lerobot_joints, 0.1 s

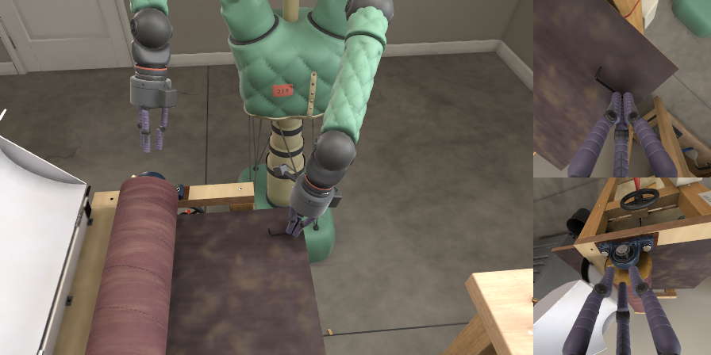R joints 18 20 2 112 -59 21 10, 557 -390 1071, 41 -16 -90, -27 92 -28, 26. L joints -13 79 2 43 -5 56 82, 705 -81 918, 2 -27 -96, -91 39 -13, 5. Torso joints 316. Camera 1242 -188 1674, -68 6 -73, 9 100 0
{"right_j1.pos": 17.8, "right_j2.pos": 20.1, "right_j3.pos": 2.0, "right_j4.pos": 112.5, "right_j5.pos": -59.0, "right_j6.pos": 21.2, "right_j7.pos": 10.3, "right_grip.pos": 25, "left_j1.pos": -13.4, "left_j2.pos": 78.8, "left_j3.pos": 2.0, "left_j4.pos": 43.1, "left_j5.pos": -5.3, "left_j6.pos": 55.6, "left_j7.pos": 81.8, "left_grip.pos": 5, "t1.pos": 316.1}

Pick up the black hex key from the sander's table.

{"right_j1.pos": 17.7, "right_j2.pos": 20.0, "right_j3.pos": 2.0, "right_j4.pos": 112.5, "right_j5.pos": -59.1, "right_j6.pos": 21.2, "right_j7.pos": 10.4, "right_grip.pos": 25, "left_j1.pos": -13.8, "left_j2.pos": 74.6, "left_j3.pos": 2.2, "left_j4.pos": 45.7, "left_j5.pos": -5.2, "left_j6.pos": 56.9, "left_j7.pos": 82.0, "left_grip.pos": 6, "t1.pos": 316.2}
